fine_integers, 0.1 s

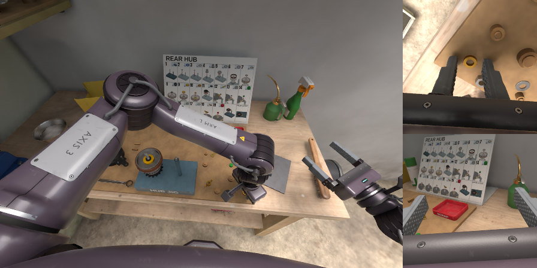R 414 -334 214, 86 51 0, 51 -86 0, 110. L 351 -142 30, 8 -12 -99, 84 54 0, 31. Base. Camera 131 2 622, 63 5 -78, 8 -100 0
41448,-33381,21418,-19177,-5219,-19214,11000,35103,-14171,3017,14350,26416,-1021,3105,0,0,0

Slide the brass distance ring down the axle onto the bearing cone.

41435,-33376,21420,-19175,-5219,-19217,11000,35095,-14186,2643,14344,26417,-1025,3105,19,-8,-1
